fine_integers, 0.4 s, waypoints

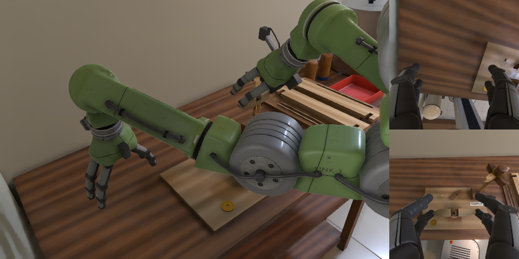R 474 141 1073, 62 13 -78, 21 -98 0, 80, tips 18 -48 147, 18 48 146, -18 50 147, -18 -49 147. L 455 490 957, 14 -5 -99, 39 -91 10, 126, tips 18 74 147, 18 -74 147, -18 -74 147, -18 74 147. Base. Camera -97 543 1466, 74 -31 -59, -42 -91 -5
47392,14075,107304,-28803,-3022,-10233,8002,1842,-4810,14698,1842,4792,14627,-1842,4957,14659,-1842,-4935,14672,45483,49043,95735,29903,6254,1867,12610,1843,7401,14657,1842,-7408,14653,-1842,-7408,14653,-1842,7408,14653,0,0,0

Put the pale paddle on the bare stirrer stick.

47407,14072,106956,-28806,-3022,-10236,8018,1842,-4820,14696,1842,4820,14626,-1842,3050,14607,-1842,-3135,14573,45500,49065,95713,29910,6255,1873,12610,1843,7401,14657,1842,-7408,14653,-1842,-7408,14653,-1842,7408,14653,0,1,1
